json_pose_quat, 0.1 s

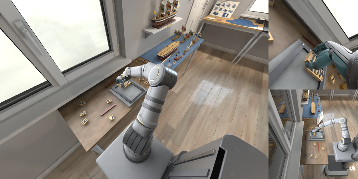R 462 -259 76, 0 0 -100, 100 -1 0, 34, tips 13 16 104, 18 62 105, 4 62 105. Base. Head -48 50. Camera -9 100 699, 43 -48 -76, -75 -67 0
{"arm": {"position": [0.462, -0.259, 0.076], "rotation": [0.000, -0.711, -0.703, -0.001], "gripper": 0.034, "thumb": [0.013, 0.016, 0.104], "index": [0.018, 0.062, 0.105], "middle": [0.004, 0.062, 0.105]}, "base": [0.000, 0.000, 0.000], "head": [-0.843, 0.865]}

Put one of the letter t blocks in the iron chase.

{"arm": {"position": [0.463, -0.259, 0.063], "rotation": [-0.004, -0.711, -0.703, -0.001], "gripper": 0.019, "thumb": [0.014, 0.027, 0.102], "index": [0.018, 0.054, 0.104], "middle": [0.004, 0.059, 0.104]}, "head": [-0.842, 0.864]}
